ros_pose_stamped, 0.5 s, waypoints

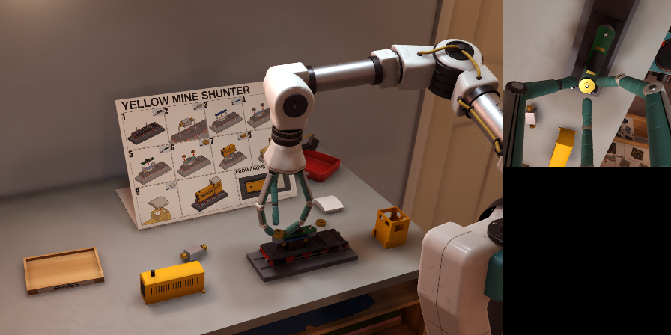R 496 59 104, 0 0 -100, -94 34 0, 31, tips 0 -22 200, 18 11 199, -19 11 199. Camera -419 768 878, 72 -50 -48, -54 -84 5
pose: {position: {x: 0.4956, y: 0.0586, z: 0.1036}, orientation: {x: 0.576, y: -0.818, z: 0.000, w: 0.002}}
gripper: {position: 0.0306}
thumb: {thumb_x: 0.0000, thumb_y: -0.0218, thumb_z: 0.1997}
index: {index_x: 0.0184, index_y: 0.0109, index_z: 0.1993}
middle: {middle_x: -0.0189, middle_y: 0.0109, middle_z: 0.1993}

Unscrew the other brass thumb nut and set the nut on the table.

pose: {position: {x: 0.4966, y: 0.0586, z: 0.0956}, orientation: {x: 0.192, y: -0.981, z: -0.001, w: 0.001}}
gripper: {position: 0.0312}
thumb: {thumb_x: 0.0000, thumb_y: -0.0212, thumb_z: 0.1997}
index: {index_x: 0.0187, index_y: 0.0109, index_z: 0.1997}
middle: {middle_x: -0.0184, middle_y: 0.0106, middle_z: 0.1998}
